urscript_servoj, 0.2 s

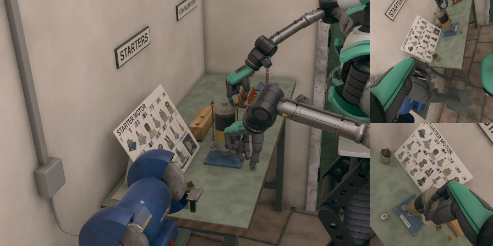R joints 107 72 -119 128 59 -47 46, 422 -195 242, 0 0 -100, 93 38 0, 8, tips 16 30 125, 15 62 126, 7 44 64, -10 42 57, -22 41 52. L joints 101 120 -90 130 116 -72 -42, 272 370 343, 0 -1 -100, -64 77 -1, 24, tips 15 -27 124, 23 -67 125, 6 -66 125, -10 -41 66, -21 -39 60. Torso joints 396. Base. Camera 75 1404 956, 29 -85 -44, -95 -30 -5
servoj([1.8703, 1.2612, -2.0849, 2.2364, 1.0317, -0.8237, 0.8021]) # right
rq_move(233) # right
set_thumb([0.016, 0.030, 0.125]) # right
set_index([0.015, 0.062, 0.126]) # right
set_middle([0.007, 0.044, 0.064]) # right
set_ring([-0.010, 0.042, 0.057]) # right
set_little([-0.022, 0.041, 0.052]) # right
servoj([1.7688, 2.0998, -1.5744, 2.2717, 2.0252, -1.2501, -0.7281]) # left
rq_move(190) # left
set_thumb([0.015, -0.027, 0.124]) # left
set_index([0.023, -0.067, 0.125]) # left
set_middle([0.006, -0.066, 0.125]) # left
set_ring([-0.010, -0.041, 0.066]) # left
set_little([-0.021, -0.039, 0.060]) # left
set_torso([0.396])
set_base([0.000, 0.000, 0.0000])

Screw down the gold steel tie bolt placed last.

servoj([1.9381, 1.2664, -2.1554, 2.1352, 1.4183, -0.6729, 0.1785]) # right
rq_move(232) # right
set_index([0.015, 0.063, 0.126]) # right
set_middle([0.007, 0.044, 0.066]) # right
set_ring([-0.010, 0.042, 0.059]) # right
set_little([-0.021, 0.041, 0.053]) # right
servoj([1.7645, 2.0983, -1.5686, 2.2710, 2.0273, -1.2500, -0.7274]) # left
set_middle([0.006, -0.067, 0.125]) # left
set_base([0.000, 0.000, -0.0001])
